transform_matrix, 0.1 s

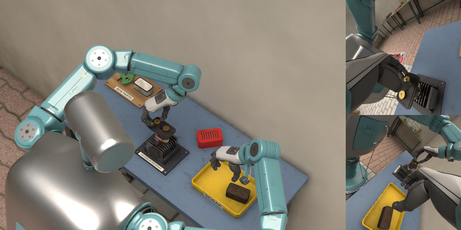R 438 -228 183, 0 0 -100, -1 100 0, 53, tips 15 13 125, 21 81 125, 4 80 126. L 456 75 173, 0 0 -100, 82 -58 0, 22, tips 15 -29 125, 21 -66 125, 4 -65 125. Base. Camera -411 -739 1680, 47 41 -78, 66 -75 1
right matrix: -1.000 -0.006 0.000 0.438 -0.006 1.000 0.004 -0.228 0.000 0.004 -1.000 0.183; gripper: 0.053; thumb: 0.015 0.013 0.125; index: 0.021 0.081 0.125; middle: 0.004 0.080 0.126
left matrix: 0.575 0.818 -0.003 0.456 0.818 -0.575 -0.001 0.075 -0.002 -0.002 -1.000 0.173; gripper: 0.022; thumb: 0.015 -0.029 0.125; index: 0.021 -0.066 0.125; middle: 0.004 -0.065 0.125
base: 0.000 0.000 0.000

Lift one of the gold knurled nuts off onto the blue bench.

right matrix: -1.000 -0.006 0.000 0.438 -0.006 1.000 0.005 -0.228 0.000 0.005 -1.000 0.183; thumb: 0.015 0.012 0.125; middle: 0.004 0.081 0.126
left matrix: 0.789 0.614 0.003 0.457 0.614 -0.789 -0.001 0.075 0.001 0.002 -1.000 0.168; gripper: 0.014; thumb: 0.015 -0.031 0.124; index: 0.021 -0.062 0.125; middle: 0.004 -0.060 0.125
